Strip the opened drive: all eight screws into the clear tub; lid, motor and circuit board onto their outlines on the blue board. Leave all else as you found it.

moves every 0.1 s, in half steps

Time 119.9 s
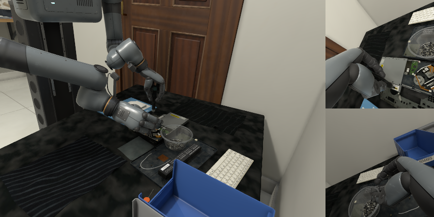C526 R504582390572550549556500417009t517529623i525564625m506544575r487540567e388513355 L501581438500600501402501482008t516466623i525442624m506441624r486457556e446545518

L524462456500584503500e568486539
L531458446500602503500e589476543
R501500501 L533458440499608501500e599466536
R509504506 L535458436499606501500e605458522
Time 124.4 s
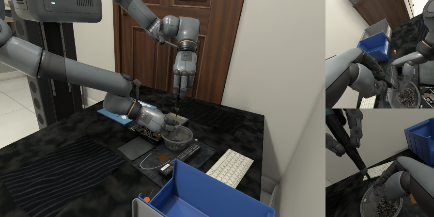C526 R521590400572550548556500417000t516540624i524550625m506544573r487540565e404521367 L521559401501600500505500600008t517466623i525442624m506441624r486457556e499520510

hold
Rt501504499
hold
Rt500503499i500501500
hold
Rm500500501
hold
Rt501504499
hold
hold
hold
hold
hold
hold
hold
Rt501503499
Ri500502500
hold
Rt501504499m500500499
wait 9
Rt500503499
hold
hold
hold
hold
hold
hold
hold
Rt501503499 L499498510
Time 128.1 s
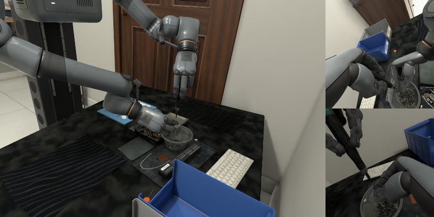C526 R521590400572550548556500417000t515538624i524549624m506544574r487540566e404521367 L521559401501600500505500600008t517466623i525442624m506441624r486457556e499520510

Rt501499499i501506501 L496498521
Rt501493500i501513502m500500501r500500501 L495500540
Rt501490500i502517501 L493500555
R491496494i501516501 L491504561
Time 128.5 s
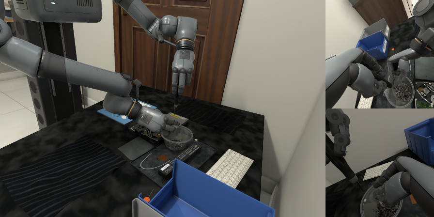C526 R521590400572550548556500417000t516535623i524554626m506544574r487540566e404521367 L520559407501600499505500600008t517466623i525442624m506441624r486457556e498520518

R479490485i501508499 L492512557
R460484472i500502499 L493532544
R445478462 L496552527
R437474458i500499499 L499570513
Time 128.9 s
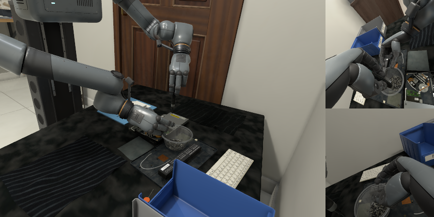C526 R513586395572550548556500417010t516528623i525565625m506544575r487540567e396518361 L519566418501600499505501600008t517466623i525442624m506441624r486457556e494521528

R442474460t501501500i500499500 L499580504
R454482469i500499500 L499572501
R473488482t500501500 L500554500
R489494492 L501532501
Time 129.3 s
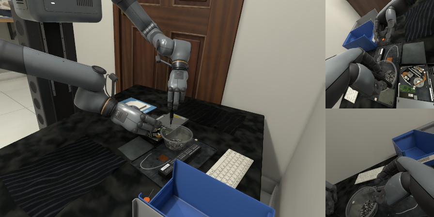C526 R503582388572550548556500417009t517529623i525564625m506544575r487540567e386513355 L519581419501600500505500600008t517466623i525442624m506441624r486457556e491524526

L501514501
L501504501
L500502500t505464483
hold
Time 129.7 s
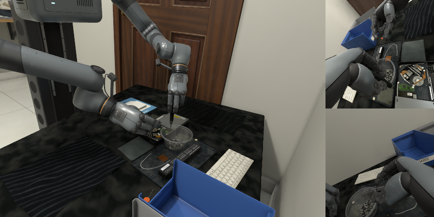C526 R502582388572550548556500417008t517529623i525564625m506544575r487540567e386512355 L519583419501600499505500600008t517466623i525442624m506441624r486457556e490525526

L499498499
L499498499500504500500
L499498501499518499500
L497498503499536499500
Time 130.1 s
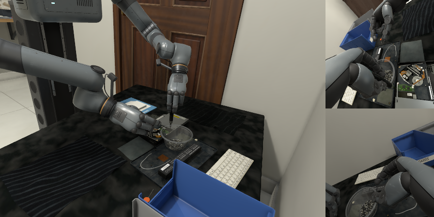C526 R502582388572550548556500417008t517529623i525564625m506544575r487540567e386512355 L519583419501600499511501599008t516466623i525442624m506441624r486457556e492524526

L497498500499566499500
L497496497499590501500
R499500499 L499496499499600501500
L499498501499598501500
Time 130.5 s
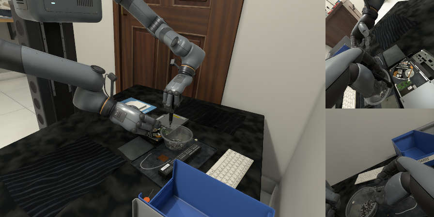C526 R502582388572550548556500417008t517529623i525564625m506544575r487540567e386512355 L518583419501600498558501581008t516466623i525442624m506441624r486457556e501517516

L497498503500574503500
L499500501500548503500
L500502503501522501500
hold
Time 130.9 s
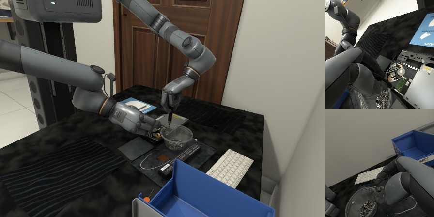C526 R502582388572550548556500417008t517529623i525564625m506544575r487540567e386512355 L518584419499600497590502544008t516466623i525442624m506441624r486457556e504514505

hold
hold
L497500500500516497500
L496500501499538496500
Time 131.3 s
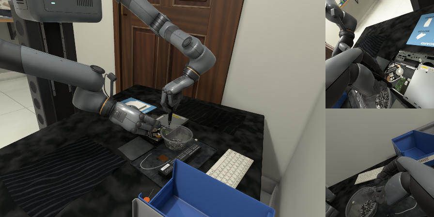C526 R502582388572550548556500417008t517529623i525564625m506544575r487540567e386512355 L518584420500600498593500536008t516466623i525442624m506441624r486457556e504514504

L497498503500568494500
L500498503500592494500
L503500500501602499500
L504500499504598501500
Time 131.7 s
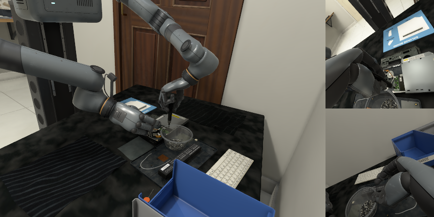C526 R502582388572550548556500417008t517529623i525564625m506544575r487540567e386512355 L518584420501600497595498470008t516466623i525442624m506441624r486457556e505510489

L506500497503574503500
L506500497503544503500
L503500500504522501500
R501500501
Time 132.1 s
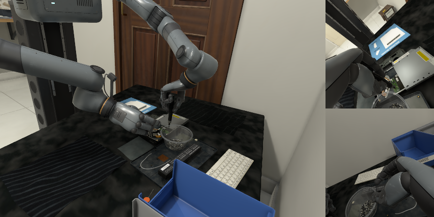C526 R502582388572550548556500417008t517529623i525564625m506544575r487540567e386512355 L519584420499600500582501443008t516466623i525442624m506441624r486457556e503507478

L501500501500500500500
hold
L499500499
L500506497
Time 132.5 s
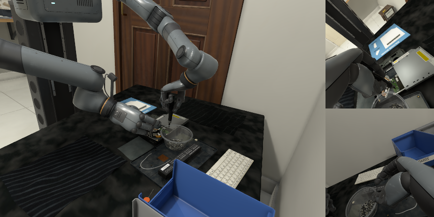C526 R502582388572550548556500417008t517529623i525564625m506544575r487540567e386512355 L519584420498600499582501443008t516466623i525442624m506441624r486457556e503507478

L503510497
L501510499
L501508501
L500506500
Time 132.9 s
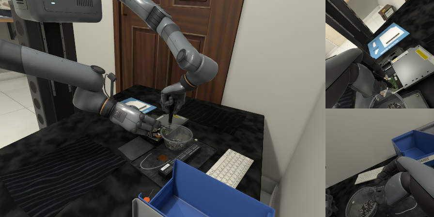C526 R502582388572550548556500417008t517529623i525564625m506544575r487540567e386512355 L519586420499600499582501443008t516466623i525442624m506441624r486457556e502508476

L500504500
L500502500
L500502500
hold
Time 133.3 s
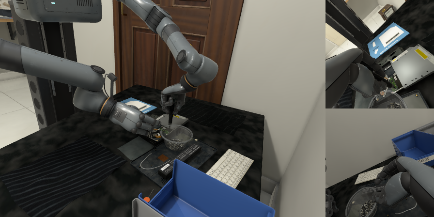C526 R502582388572550548556500417008t517529623i525564625m506544575r487540567e386512355 L520587420499600499582501443008t516466623i525442624m506441624r486457556e502508476

hold
L500504500
hold
hold
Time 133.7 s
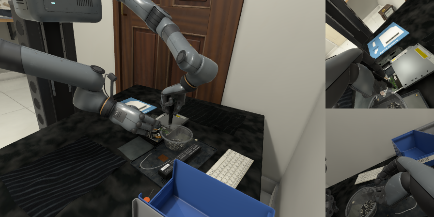C526 R502582388572550548556500417008t517529623i525564625m506544575r487540567e386512355 L519587420499600499582501443008t516466623i525442624m506441624r486457556e502508476

hold
hold
hold
hold
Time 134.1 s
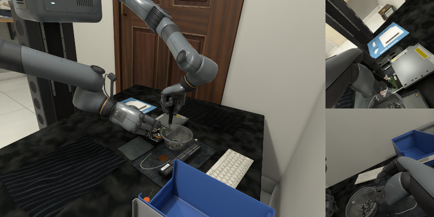C526 R502582388572550548556500417008t517529623i525564625m506544575r487540567e386512355 L519587419499600499582501443008t516466623i525442624m506441624r486457556e502508476

L499502501500480500500
L499504501501456499500
L499502504501426499500e515512559
L499502504500398500500
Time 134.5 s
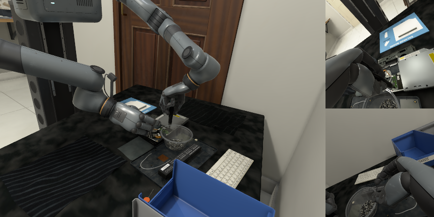C526 R502582388572550548556500417008t517529623i525564625m506544575r487540567e386512355 L519587420500600499598500481008t516466623i524442624m506441624r486457556e503510482

R500500500 L497502503500384500500
L497502503500382500500
L497502500500382500500
L497502497500384500500
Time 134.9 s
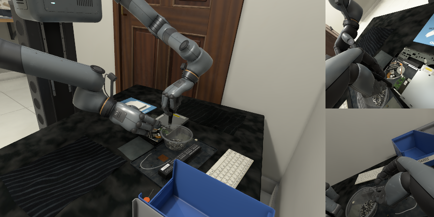C526 R502582388572550548556500417008t517529623i525564625m506544575r487540567e386512355 L518587419501600500577499564008t516466623i524442624m506441624r486457556e502516507

L497500497500386500500
L497500497499392499500t506463482
L500500497499392499500
L501502499499390499500
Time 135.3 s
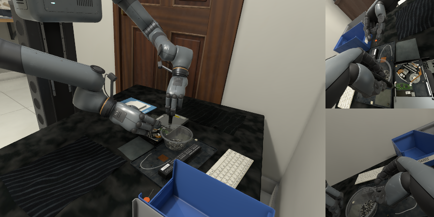C526 R502582388572550548556500417008t517529623i525564625m506544575r487540567e386512355 L518586419501600501506499600008t516466623i524442624m506441624r486457556e493523524

L501502499499388499500e398576512
L500502500500388497500
L500504500500384497500
L500504500501382496500
